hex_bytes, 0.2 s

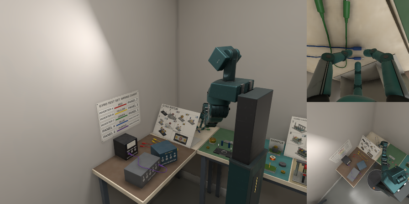R 409 815 1639, -26 97 0, -37 -10 -92, 34, tips 0 -25 153, 22 13 153, -22 13 153. Base. Camera 867, -1 31 95, 100 4 0

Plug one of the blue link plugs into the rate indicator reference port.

80B7E8869800800800C4B800800800800800800800800800800800800
